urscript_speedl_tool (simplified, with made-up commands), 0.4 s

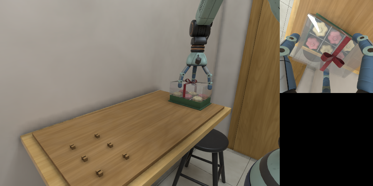R 259 200 762, -2 100 -7, -72 3 69, 132, tips 0 -74 147, 64 37 147, -64 37 147. Base. Camera 1086, 0 30 95, 100 0 0

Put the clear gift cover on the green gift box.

speedl(in_tool([0.011, -0.011, 0.019, -0.07, -0.11, 0.00]), a=5)
rq_move(44)
set_thumb([0.000, 0.000, 0.000])
set_index([0.000, 0.000, 0.000])
set_middle([0.000, 0.000, 0.000])
set_base([0.000, 0.000, 0.000])
